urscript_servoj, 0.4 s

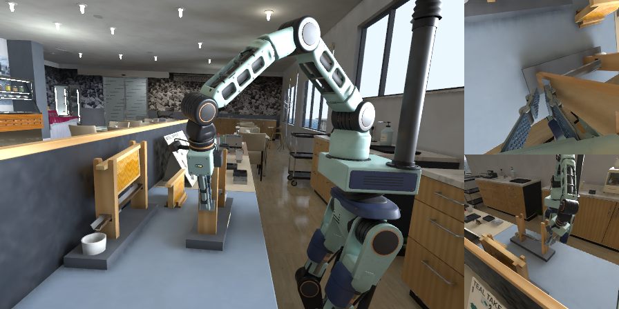R joints -34 49 -2 82 -17 63 45, 510 211 149, -3 -36 -93, -5 -93 36, 15. Torso joints 431. Base. Camera 427 911 408, 2 -99 -17, -100 -3 4
servoj([-0.5900, 0.8588, -0.0392, 1.4337, -0.2902, 1.0963, 0.7861])
rq_move(227)
set_torso([0.431])
set_base([0.000, 0.000, 0.0000])

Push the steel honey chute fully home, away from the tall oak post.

servoj([-0.6032, 0.8703, -0.0357, 1.4001, -0.2854, 1.1219, 0.7939])
rq_move(153)
set_base([0.000, 0.000, 0.0001])
